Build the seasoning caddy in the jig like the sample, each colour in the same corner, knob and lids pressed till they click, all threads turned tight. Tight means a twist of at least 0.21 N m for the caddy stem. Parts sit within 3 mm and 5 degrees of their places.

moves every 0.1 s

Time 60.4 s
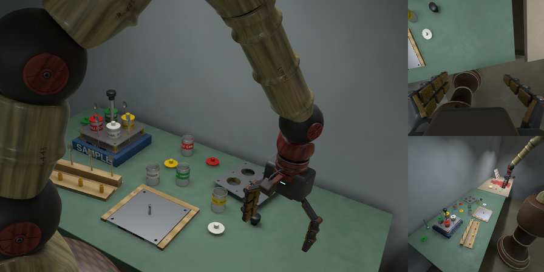C529 R549652424500600500576500435132e488504392

R499498499
B501503500
B503509500
B507519500
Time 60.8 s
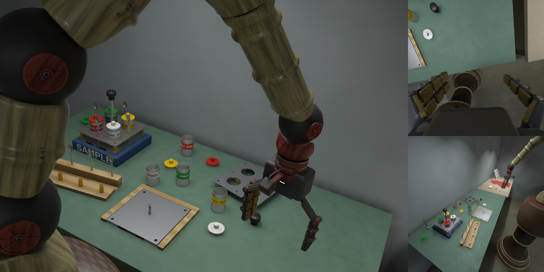C529 R548652425499600500576501435132e487504394

B511529500
B515538500
B517546500
B520554500
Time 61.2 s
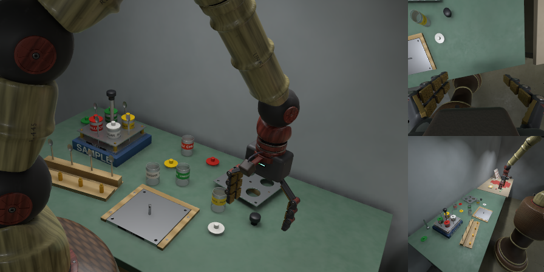C529 R540652442499600500576500435132e479504408

B522560500
B524564500
B525567500
B525568500
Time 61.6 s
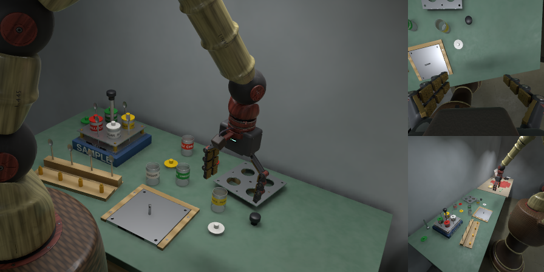C529 R526652466500600500576500435132e466504431

B525568500
B525566500
B524563500
R499499499 B522559500
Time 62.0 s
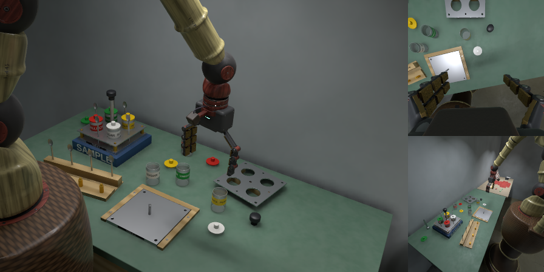C529 R512652491500600499576500435132e452504456

B519553500
B516545500
B514537500
B511528500
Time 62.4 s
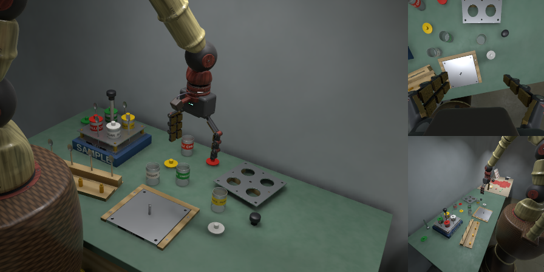C529 R502652507500600499576500435132e442504474

B507518500
B503508500
hold
hold
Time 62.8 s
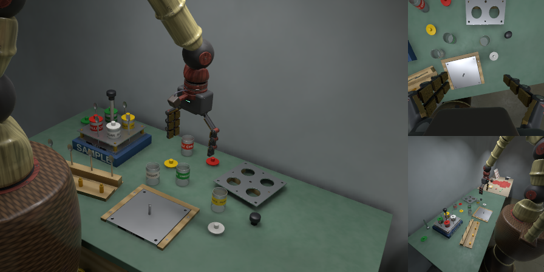C529 R501652510500600500576500435132e440504479

hold
hold
hold
R490503502500500500460
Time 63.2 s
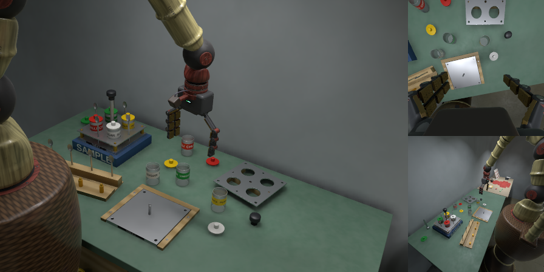C529 R501652510500600500576500435132e440504479

R482508503500500500460
R471514505500500500460
R465517508
R457522510500500500460
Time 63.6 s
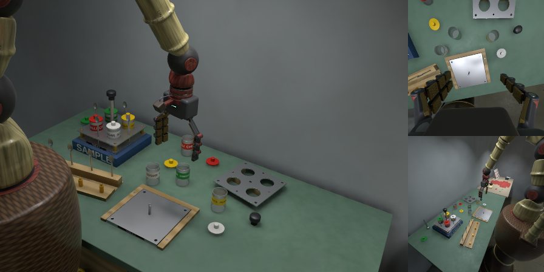C529 R490659514500600499575500434117e438504481

R454524511501500500460
R452526512501500500460
R452525511501500500460
R452525511500500500460
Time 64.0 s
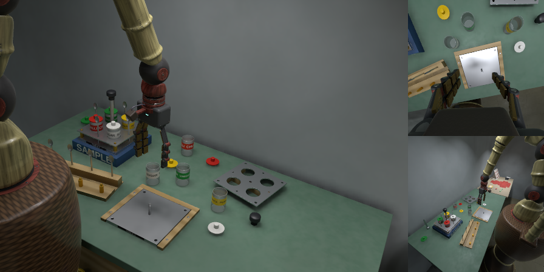C529 R470670520500600499575499434080e434507489

R452525511501500500460
R452526511501500501460
R452525511501500501467
R452526510
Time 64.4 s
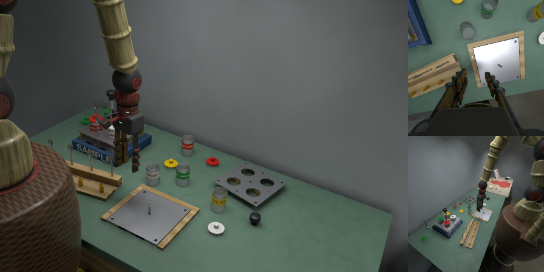C529 R451681526500600499575499434044e430512499

R453526510
R457528510
R463530509
R471528506
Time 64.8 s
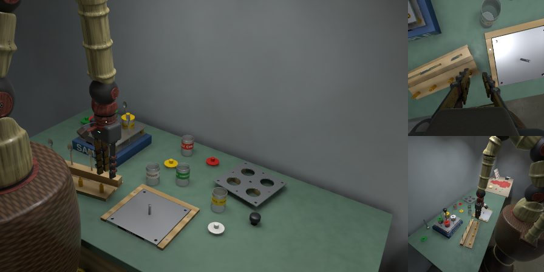C529 R435693531500600499575499434034e424520512

R479522503
R488514502
R493509501
R498504500
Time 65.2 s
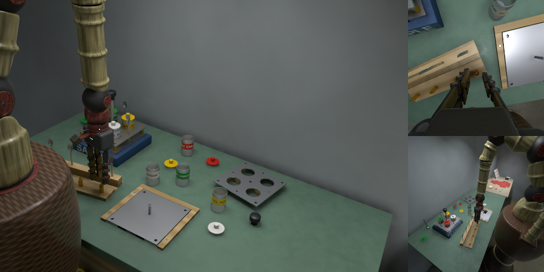C529 R430699532500600500575500434034e422527518

hold
hold
hold
hold
hold
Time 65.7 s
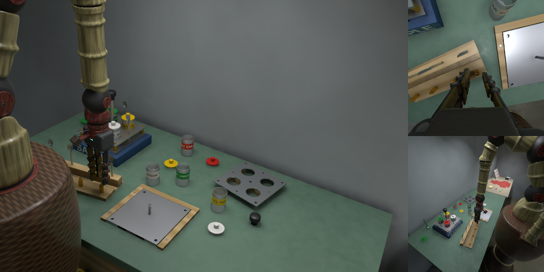C529 R430699532500600500575500434034e422527518

R500497498
hold
hold
hold
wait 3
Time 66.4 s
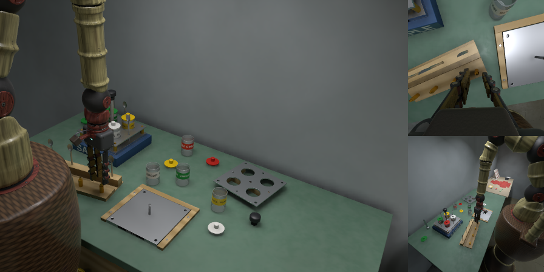C529 R430699532500600500575500434034e422527518

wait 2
R500506498
R501514497
R501518497
R501515498
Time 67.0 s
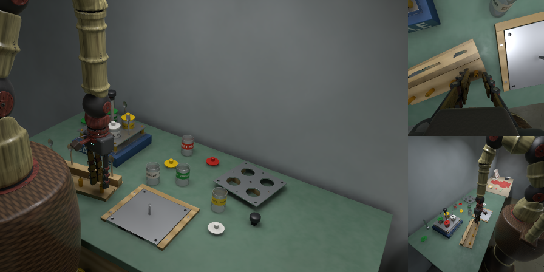C529 R430704532500600500575500434034e424531521

R500512498
R500508498501499499467
R500505498
R500503498
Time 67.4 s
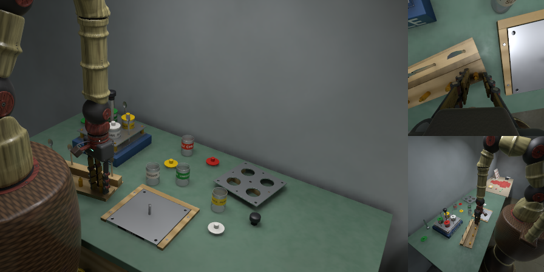C529 R430708531500600500576500435034e425535523

hold
hold
hold
hold
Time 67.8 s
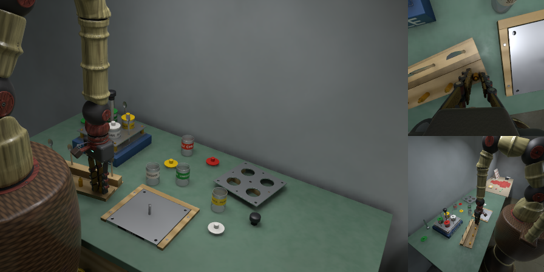C529 R430709531500600500576500435023e426536524

hold
hold
R500490499
R501482499
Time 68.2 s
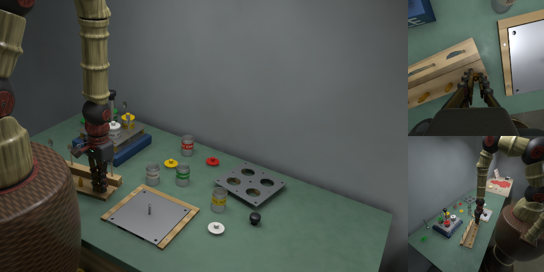C529 R430708531500600500576500435011e426535524

R509477497
R518479494
R530482493
R538486491
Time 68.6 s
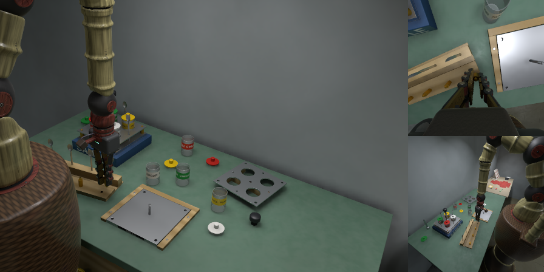C529 R437700530500600500576500435011e429527518

R546492490
R550496489
R552498488
R553497489
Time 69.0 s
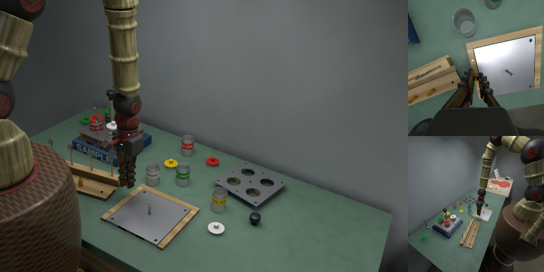C529 R456698525500600500576500435011e443526511

R553497488
R552497488
R552498489
R552499490
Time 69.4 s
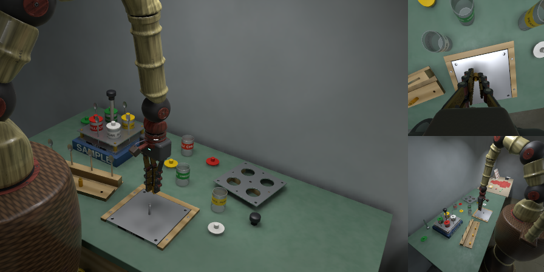C529 R477697520500600501576501435011e454528502

R550501490
R545503490
R536505492
R526505494
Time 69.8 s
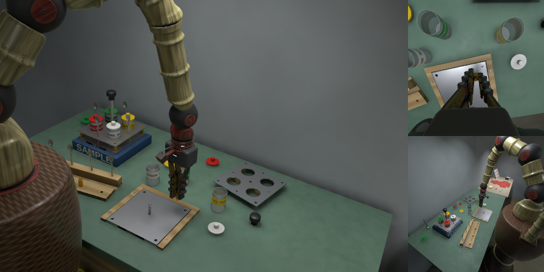C529 R496699515500600500576501435011e463532496

R516504497
R509502498
R503500499
hold
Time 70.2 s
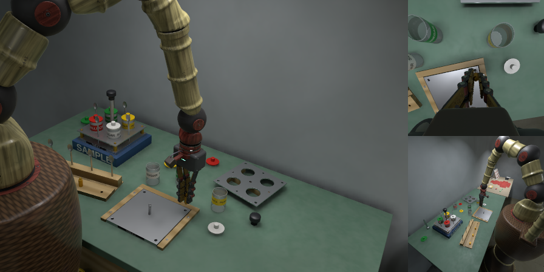C529 R501701514500600500576500435011e466534495

hold
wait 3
R498499501
hold
R498498500
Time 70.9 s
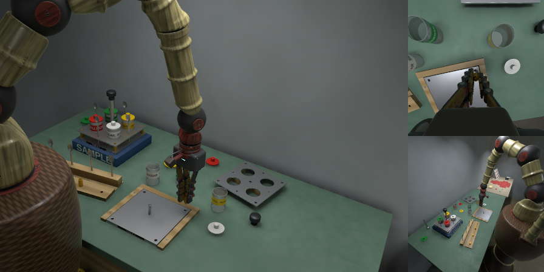C529 R500701514500600500576500435011e466534495

hold
hold
hold
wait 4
R499504500
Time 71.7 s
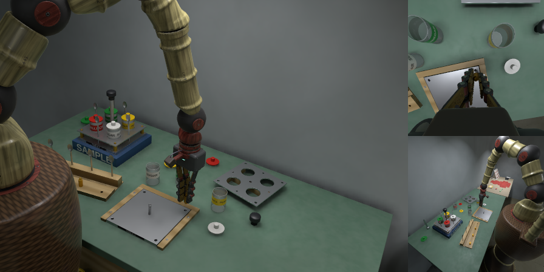C529 R500701514500600500576500435011e466534495

R498510500500501500500
R498513500
R499510501
R499508500
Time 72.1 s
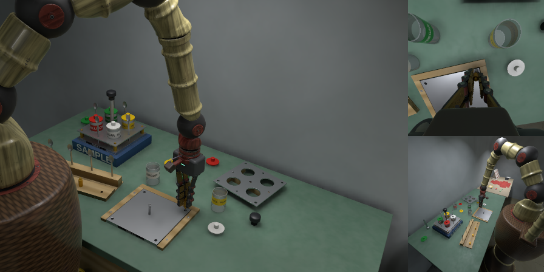C529 R500706514500600500575500434011e468538497

R499505500
R499504499
R499504499
R499504499
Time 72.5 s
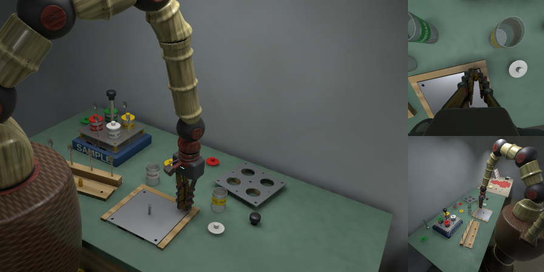C529 R500708514501600500575500434011e469540497

R499504500
R499503500
hold
hold
R498501499500500500515
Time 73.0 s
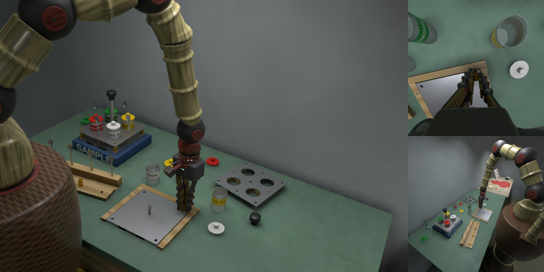C529 R500710514500600500575500434011e469542498

hold
hold
hold
hold
R499498500
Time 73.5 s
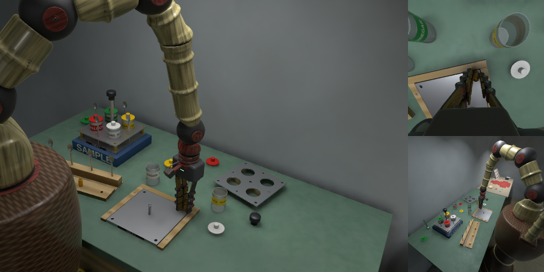C529 R500710514500600500575500434022e470542498

hold
hold
R499495499
R499490500
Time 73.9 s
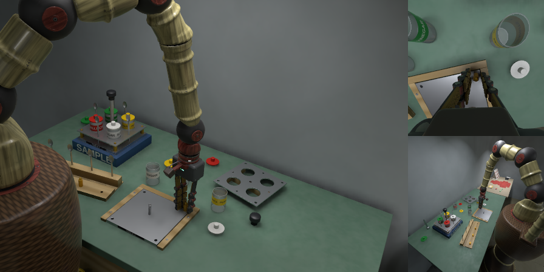C529 R500710514500600500575500434026e469542498

R499483500
R499476500
R495473500500500500508
R486473502
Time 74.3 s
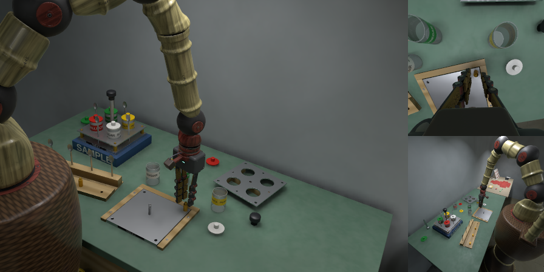C529 R500702515500600500575500434026e466535496

R474477505
R464481508
R455487509
R449491510
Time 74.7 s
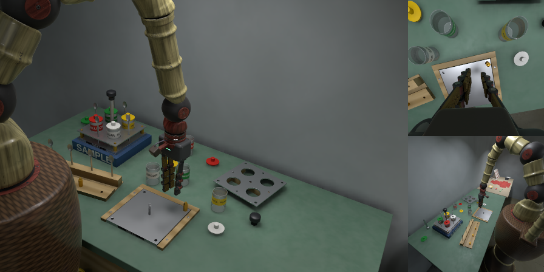C529 R489695517501600500575500434026e456527498

R446493511
R445494511
R445495511
R445495511
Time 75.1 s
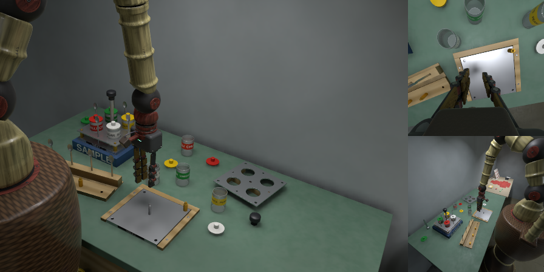C529 R468692523501600500575499434034e444522505

R445495511
R445495511
R445495510
R445495510
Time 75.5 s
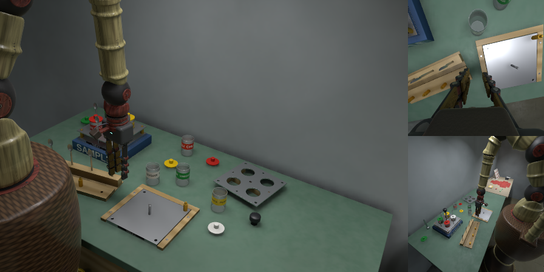C529 R443691530501600500575499434034e429519512

R446495511
R445495510
R449500509e466501518
R457508508
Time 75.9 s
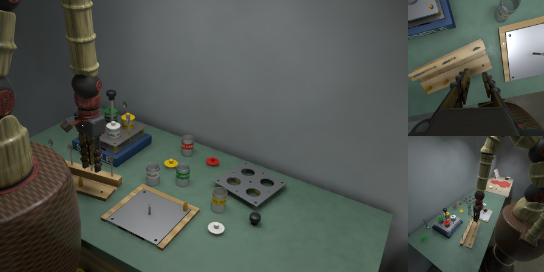C529 R421689536501600500575499434034e413518517

R469516506
R479519504
R488516502
R494512499
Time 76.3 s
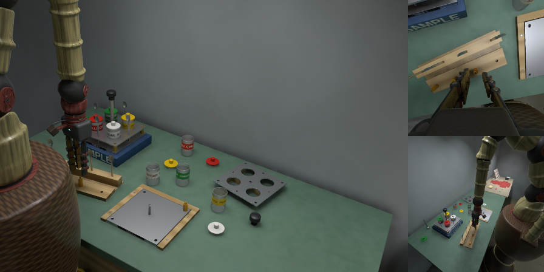C529 R412696538500600499575499434034e407524524

R498507499
R499503498
hold
hold
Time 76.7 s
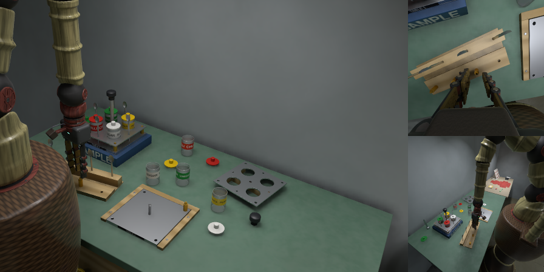C529 R411699539500600500575500434034e407526525

hold
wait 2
R501498497
Re503501507
hold
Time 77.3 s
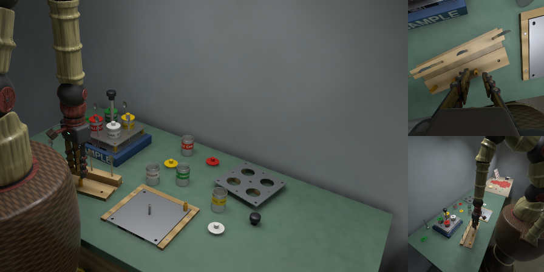C529 R411699538500600500575500434034e407526525

hold
hold
hold
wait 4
R501507499
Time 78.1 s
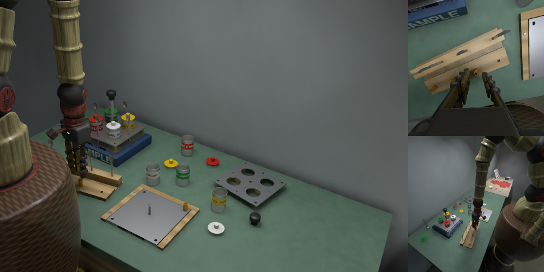C529 R411699538500600500575500434034e407526525

R501515499
R501518498
R501516499
R500512498
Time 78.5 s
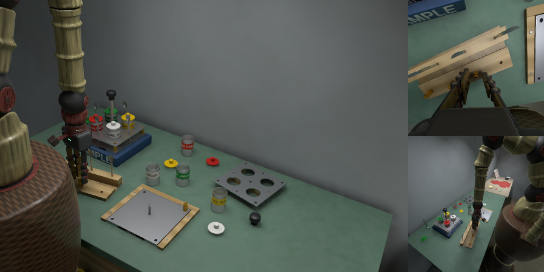C529 R412705538500600500575500434034e408533527

R500509498501499500466
R500505499
R500503498500500500500
R500501499
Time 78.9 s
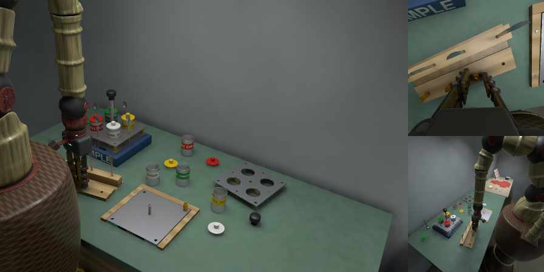C529 R412709538500600500576500435034e408536527

hold
hold
hold
hold
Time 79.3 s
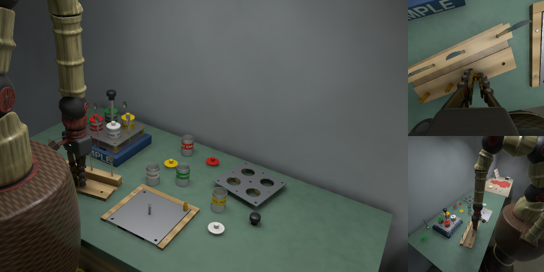C529 R412709538500600500576500435012e408536527

hold
R501490498
R502481497
R508477493e505481486
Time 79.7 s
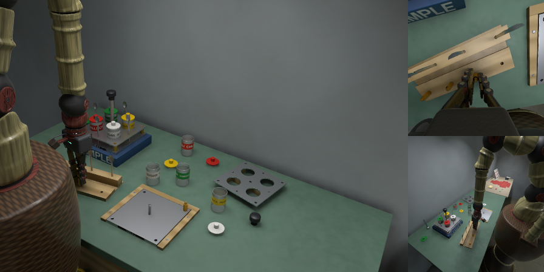C529 R412707538500600500576500435011e408533525

R515479486e511484480
R525482479
R533485474
R540492468
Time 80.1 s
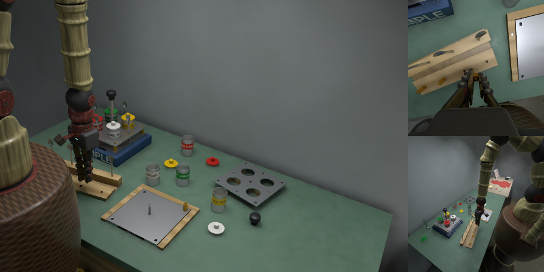C529 R420699530500600500576500435011e415526517

R544496466
R545497465
R545497465
R546496465
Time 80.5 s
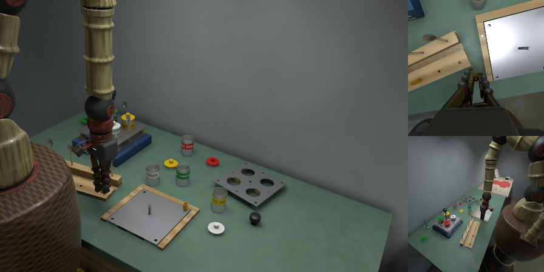C529 R437698515500600500576501435011e433525509

R547496464
R548496464
R547496464
R547496465
